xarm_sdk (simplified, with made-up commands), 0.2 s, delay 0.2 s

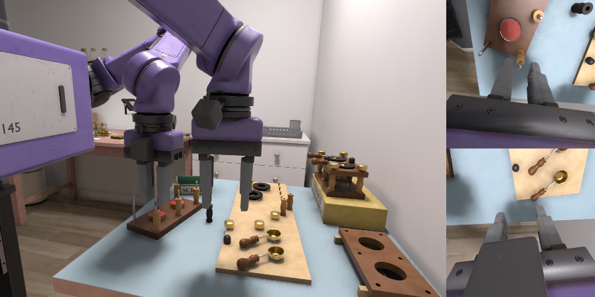R 496 -88 116, 0 0 -100, 100 0 0, 45. L 359 -16 84, 0 0 -100, 98 -21 0, 25. Base. Camera 522 -430 263, -9 98 -20, 100 10 2
right.set_servo_cartesian([495.8, -88.1, 116.1, -179.9, -0.1, 90.1])
right.set_gripper_position(410)
left.set_servo_cartesian([359.5, -16.1, 83.6, -179.8, 0.0, 78.1])
left.set_gripper_position(223)
base.move(0.0, 0.0, 0.0)

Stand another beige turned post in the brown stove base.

right.set_servo_cartesian([495.8, -88.0, 116.0, -179.9, -0.1, 90.1])
left.set_servo_cartesian([431.7, 20.8, 124.1, -179.8, 0.0, 78.0])
